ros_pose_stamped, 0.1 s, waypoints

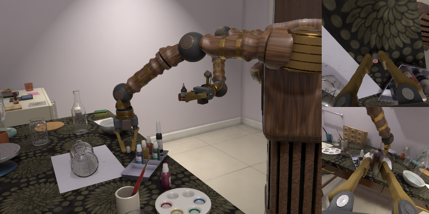R 428 -20 174, 53 85 0, 85 -53 0, 22. L 608 156 17, 0 1 -100, -86 -50 0, 15. Camera 148 1036 418, 33 -91 -25, -94 -33 -6
right_pose: {position: {x: 0.4281, y: -0.0200, z: 0.1737}, orientation: {x: -0.616, y: -0.344, z: -0.619, w: 0.344}}
right_gripper: {position: 0.0224}
left_pose: {position: {x: 0.6084, y: 0.1560, z: 0.0172}, orientation: {x: -0.867, y: 0.498, z: 0.002, w: 0.003}}
left_gripper: {position: 0.0148}

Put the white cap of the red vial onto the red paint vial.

right_pose: {position: {x: 0.4282, y: -0.0200, z: 0.1734}, orientation: {x: -0.616, y: -0.344, z: -0.620, w: 0.344}}
right_gripper: {position: 0.0184}
left_pose: {position: {x: 0.6087, y: 0.1557, z: 0.0205}, orientation: {x: -0.867, y: 0.498, z: 0.003, w: -0.001}}
left_gripper: {position: 0.0000}
